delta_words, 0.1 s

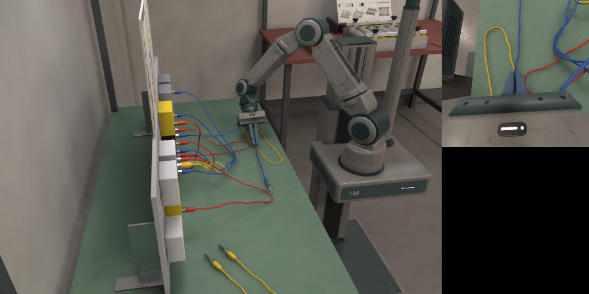R 118 801 1351, 13 79 -60, -98 1 -20, 3. Base. Camera 821, -1 52 85, 100 2 0

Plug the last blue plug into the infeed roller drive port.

R right 0 close 3 B500500500
